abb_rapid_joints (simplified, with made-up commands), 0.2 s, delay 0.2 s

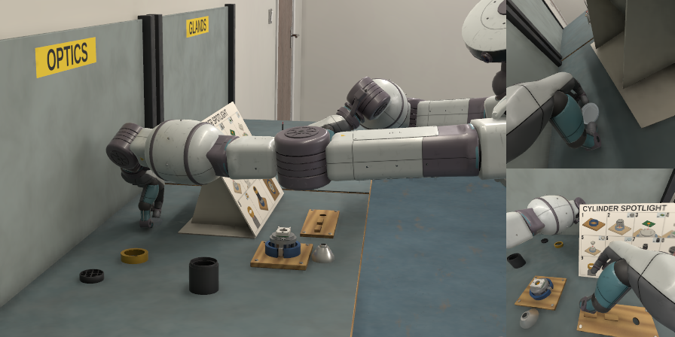R joints 112 43 -70 134 51 -75 100, 623 52 143, 0 55 -84, 100 0 0, 42, tips 21 15 154, 21 101 155, 9 54 92. L joints 120 15 -82 30 116 -74 -70, 1006 115 1, 0 0 -100, -20 98 0, 29, tips 24 -24 135, 25 -92 136, 9 -55 92. Torso joints 279. Base. Camera 149 1928 600, 30 -93 -22, -95 -31 1
T_ROB_R: MoveAbsJ [111.7,43.1,-69.5,133.9,51.4,-74.6,100.2], v10, fine, tool0;
T_ROB_R: g_MoveTo 42.2;
T_ROB_R: Set_thumb [21.4,14.9,153.5];
T_ROB_R: Set_index [21.3,101.1,154.8];
T_ROB_R: Set_middle [8.9,53.9,92.4];
T_ROB_L: MoveAbsJ [120.2,15.3,-81.6,29.6,115.7,-73.8,-70.3], v10, fine, tool0;
T_ROB_L: g_MoveTo 28.6;
T_ROB_L: Set_thumb [23.7,-24.1,134.6];
T_ROB_L: Set_index [24.6,-91.5,135.7];
T_ROB_L: Set_middle [8.6,-54.7,92.4];
Set_torso [278.6];
Set_base [0.0,0.0,0.0];

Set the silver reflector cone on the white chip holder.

T_ROB_R: g_MoveTo 42.3;
T_ROB_R: Set_thumb [21.8,14.2,153.6];
T_ROB_R: Set_index [21.0,100.7,154.7];
T_ROB_R: Set_middle [8.9,53.9,92.5];
T_ROB_L: MoveAbsJ [120.1,15.3,-81.6,29.4,115.6,-73.8,-70.4], v10, fine, tool0;
T_ROB_L: g_MoveTo 11.9;
T_ROB_L: Set_thumb [25.3,-30.3,132.1];
T_ROB_L: Set_index [25.6,-86.0,133.2];
T_ROB_L: Set_middle [8.6,-54.3,86.0];
Set_base [0.2,-0.2,0.0];
